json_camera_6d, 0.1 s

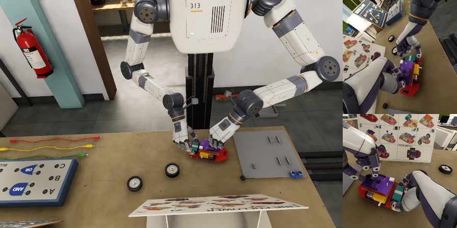R 101 144 913, 57 69 45, -27 67 -69, 34, tips 18 12 124, 16 79 125, 6 44 73, -10 40 65, -22 40 58. L 190 121 862, 9 71 70, 92 -32 21, 3, tips 16 -34 123, 16 -61 126, 7 -45 74, -10 -41 66, -21 -40 60. Base. Camera 771, -7 -71 -70
{"right": {"position": [0.101, 0.144, 0.913], "rotation": [0.778, -0.263, -0.570, -0.275, 0.674, -0.686], "gripper": 0.034, "thumb": [0.018, 0.012, 0.124], "index": [0.016, 0.079, 0.125], "middle": [0.006, 0.044, 0.073], "ring": [-0.010, 0.040, 0.065], "little": [-0.022, 0.040, 0.058]}, "left": {"position": [0.190, 0.121, 0.862], "rotation": [-0.374, -0.632, 0.679, 0.923, -0.322, 0.209], "gripper": 0.003, "thumb": [0.016, -0.034, 0.123], "index": [0.016, -0.061, 0.126], "middle": [0.007, -0.045, 0.074], "ring": [-0.010, -0.041, 0.066], "little": [-0.021, -0.040, 0.060]}, "base": [0.000, 0.000, 0.000]}

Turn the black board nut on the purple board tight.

{"right": {"position": [0.102, 0.151, 0.921], "rotation": [0.783, -0.252, -0.569, -0.278, 0.676, -0.682], "gripper": 0.032, "thumb": [0.015, 0.015, 0.124], "index": [0.015, 0.079, 0.125], "middle": [0.006, 0.044, 0.072], "ring": [-0.010, 0.040, 0.065], "little": [-0.021, 0.040, 0.058]}, "left": {"position": [0.190, 0.123, 0.861], "rotation": [-0.374, -0.633, 0.678, 0.923, -0.323, 0.209], "gripper": 0.000, "thumb": [0.013, -0.043, 0.122], "index": [0.019, -0.050, 0.123], "middle": [0.007, -0.045, 0.074], "ring": [-0.010, -0.041, 0.066], "little": [-0.021, -0.040, 0.059]}, "base": [0.000, 0.000, 0.000]}
